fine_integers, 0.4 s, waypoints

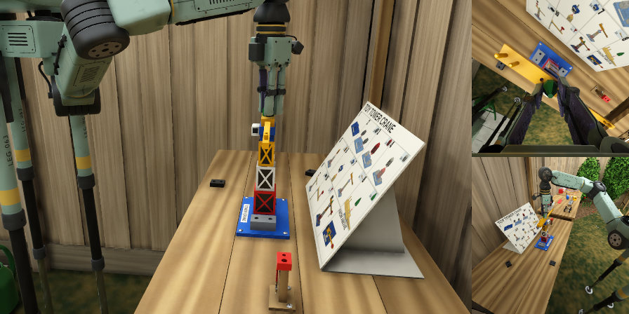R 726 22 1022, 0 -1 -100, 74 -67 1, 26. Base. Camera 903 -800 1173, -28 91 -31, 95 30 1
72587,2240,102169,28638,12770,8,2551,0,0,0

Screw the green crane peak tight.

72672,2255,101928,31282,-2222,-44,1964,70,16,1
